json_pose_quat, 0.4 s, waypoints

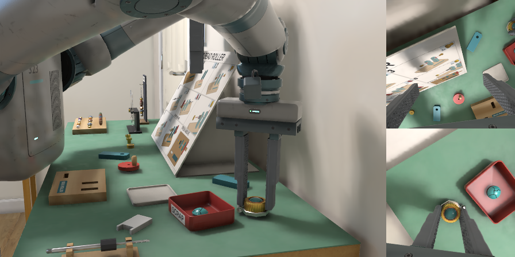R 542 -164 26, 0 0 -100, -93 37 0, 36. L 434 87 235, 0 0 -100, 0 -100 0, 128. Camera 468 -824 275, -5 98 -19, 100 5 0
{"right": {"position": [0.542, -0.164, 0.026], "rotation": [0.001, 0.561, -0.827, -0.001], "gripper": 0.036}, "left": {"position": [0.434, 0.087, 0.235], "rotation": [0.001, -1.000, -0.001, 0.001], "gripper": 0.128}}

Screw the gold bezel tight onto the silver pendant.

{"right": {"position": [0.542, -0.163, 0.020], "rotation": [0.000, 0.560, -0.828, 0.001], "gripper": 0.026}, "left": {"position": [0.434, 0.088, 0.235], "rotation": [0.000, -1.000, -0.001, 0.000]}}
